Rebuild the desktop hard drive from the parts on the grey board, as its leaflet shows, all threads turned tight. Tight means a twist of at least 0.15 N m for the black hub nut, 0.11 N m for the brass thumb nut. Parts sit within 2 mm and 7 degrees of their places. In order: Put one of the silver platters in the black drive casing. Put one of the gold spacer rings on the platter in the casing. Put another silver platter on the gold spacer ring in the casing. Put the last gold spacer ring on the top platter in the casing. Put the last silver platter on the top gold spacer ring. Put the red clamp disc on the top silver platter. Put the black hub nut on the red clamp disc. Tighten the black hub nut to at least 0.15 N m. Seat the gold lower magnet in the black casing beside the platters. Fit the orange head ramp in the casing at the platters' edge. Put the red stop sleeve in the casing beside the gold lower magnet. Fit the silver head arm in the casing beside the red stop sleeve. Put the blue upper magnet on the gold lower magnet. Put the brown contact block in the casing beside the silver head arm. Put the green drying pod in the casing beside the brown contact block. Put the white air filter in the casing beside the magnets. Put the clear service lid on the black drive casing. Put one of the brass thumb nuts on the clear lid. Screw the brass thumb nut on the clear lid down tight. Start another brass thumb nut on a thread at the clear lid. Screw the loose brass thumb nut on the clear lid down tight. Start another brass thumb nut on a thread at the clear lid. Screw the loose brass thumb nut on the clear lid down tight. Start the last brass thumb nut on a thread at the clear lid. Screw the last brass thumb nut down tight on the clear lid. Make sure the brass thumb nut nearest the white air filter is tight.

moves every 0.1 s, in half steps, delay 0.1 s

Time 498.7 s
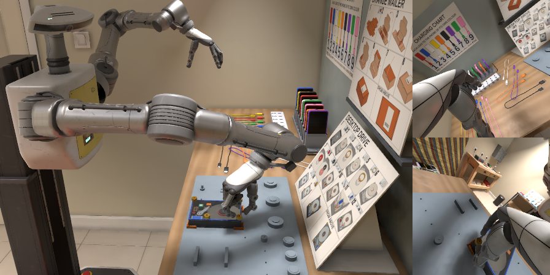C522 R521655478496600498408495460013t516530622i518571624m507548577r489543571e482576448 L497584638500600500400500509103t509510633i525388635m506387635r489387631e399546688

Rm500500502
Rm500500502
Rm500500502
hold
R502504499
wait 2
R502502499i500499500
Rt500502499i500498499
R502502499500492500500t500505499i501495498m500500498r500500498
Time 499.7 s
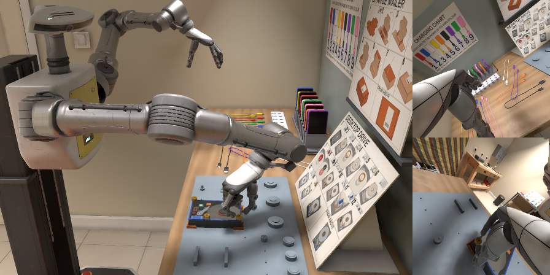C522 R520655478496600498408496460013t516530622i518571624m507547580r489543571e482576448 L497584638500600500400500509103t509510633i525388635m506387635r489387631e399546688

R500504497500452500500t500501500i500499500m500500501r500500501
R498506497500408500500m500500501r500500501
R496506498500382500500
R499502498500378500500i500501500
